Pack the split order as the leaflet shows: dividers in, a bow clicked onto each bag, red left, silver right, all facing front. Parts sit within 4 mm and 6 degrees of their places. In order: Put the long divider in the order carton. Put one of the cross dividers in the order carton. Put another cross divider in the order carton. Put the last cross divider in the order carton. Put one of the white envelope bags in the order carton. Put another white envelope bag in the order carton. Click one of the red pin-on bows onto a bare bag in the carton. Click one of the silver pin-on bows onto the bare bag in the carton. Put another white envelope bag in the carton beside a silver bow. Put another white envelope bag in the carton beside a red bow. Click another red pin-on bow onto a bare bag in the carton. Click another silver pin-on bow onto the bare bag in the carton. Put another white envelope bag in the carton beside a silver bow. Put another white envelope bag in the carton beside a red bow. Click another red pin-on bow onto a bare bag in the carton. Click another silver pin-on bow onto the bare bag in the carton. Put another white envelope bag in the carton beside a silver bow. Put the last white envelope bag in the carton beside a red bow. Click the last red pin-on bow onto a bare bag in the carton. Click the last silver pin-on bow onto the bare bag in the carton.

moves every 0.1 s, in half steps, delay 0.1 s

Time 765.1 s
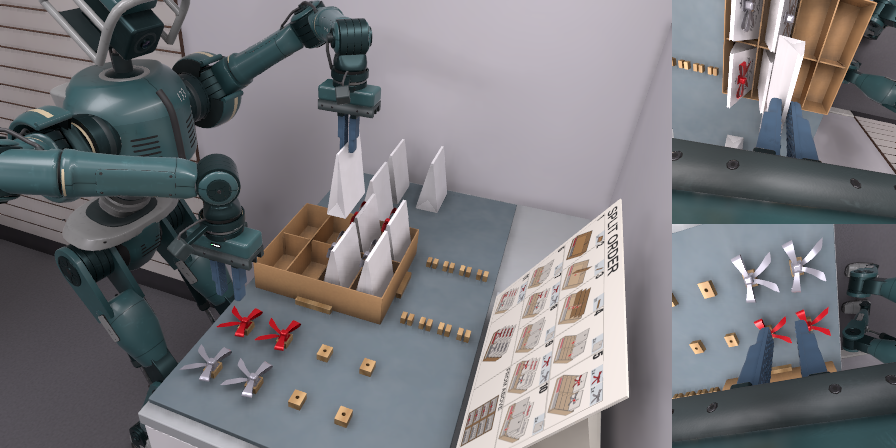C534 R457650420500600500408500538025e383585406 L502617490501600500408501539008e485574562

L435524444
L459542462
L479558479
L492568493
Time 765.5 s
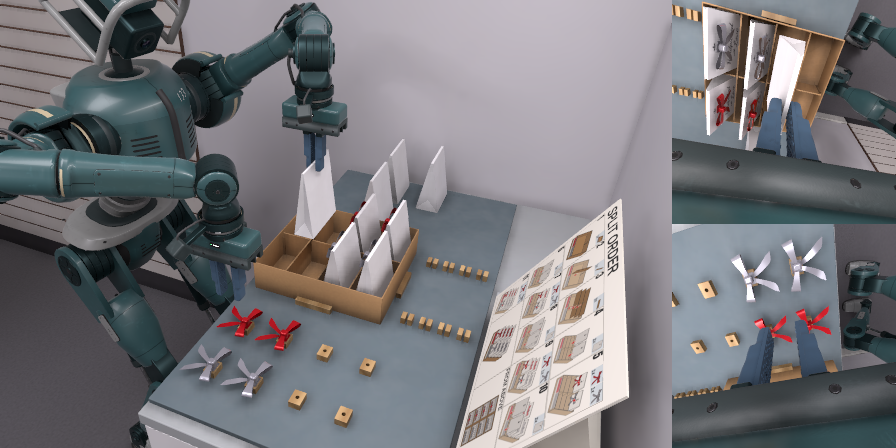C534 R456650420501600500408501539025e383585406 L488622478501600500408501539008e482574553

L498570499
L500560500
L500544500
L500522500
